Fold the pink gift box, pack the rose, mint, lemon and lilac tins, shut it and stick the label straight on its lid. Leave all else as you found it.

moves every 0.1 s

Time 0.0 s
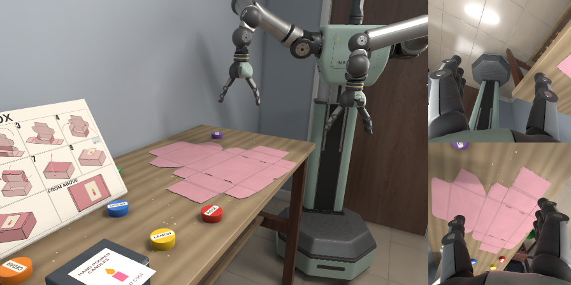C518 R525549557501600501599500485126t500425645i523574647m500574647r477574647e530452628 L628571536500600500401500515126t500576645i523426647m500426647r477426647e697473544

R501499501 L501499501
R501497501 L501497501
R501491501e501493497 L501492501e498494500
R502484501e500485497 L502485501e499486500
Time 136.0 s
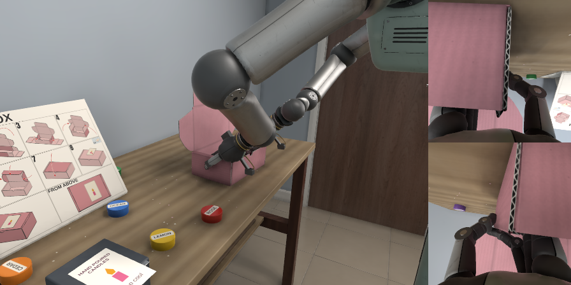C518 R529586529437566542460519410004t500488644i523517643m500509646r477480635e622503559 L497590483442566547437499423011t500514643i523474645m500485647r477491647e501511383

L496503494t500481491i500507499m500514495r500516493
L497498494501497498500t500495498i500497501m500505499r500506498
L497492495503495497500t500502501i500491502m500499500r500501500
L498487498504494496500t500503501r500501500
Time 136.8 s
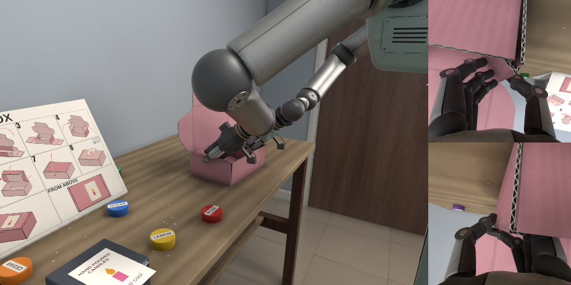C518 R528586529437566542460519410004t500488643i523517644m500510646r477480635e622504558 L497582481442568545446510416017t500519645i523470646m500484647r477491647e502510378

L498497498t500492498i500504500m500507498r500507498
L499500498500499500500t500481492i500509499m500511497r500511496
Lt500477489i500513497m500513495r500512494
Li500512497m500514494
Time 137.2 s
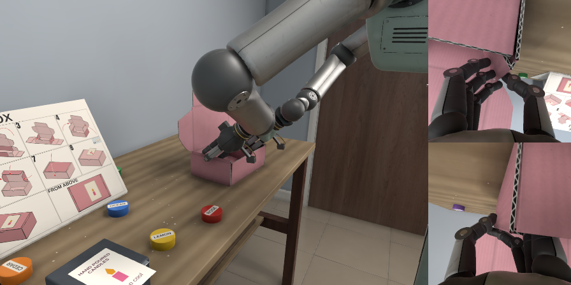C518 R528586529437566542460519410004t500488643i523517644m500510646r477480635e622504558 L496582481442568544448511415006t500510642i523478645m500486646r477502643e502510377

Lt500482491i500510497m500517493r500508496
Lt500482490i500509498m500520492r500506498
Lt500481490i500508498m500522491r500506498
hold
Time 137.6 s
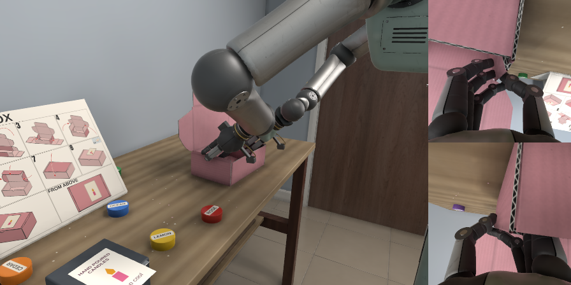C518 R528586529437566542460519410004t500488643i523517644m500510646r477480635e622504559 L496582481442568545448511415003t500508641i523482644m500487646r477508640e502510377

Lm500523490r500503499
Lt500480489i500508498r500502500
Lm500524490r500502500
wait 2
Lt500479488i500509497m500525489r500502500
L501500501
L501502501
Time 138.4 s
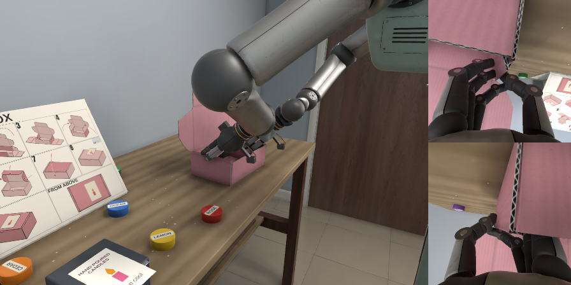C518 R528586529437566542460519410004t500488643i523517644m500510646r477480635e622504559 L496582481442568545448511415003t500508642i523483645m500487647r477513639e502510377

L501504501
L501505501
L501507501
hold
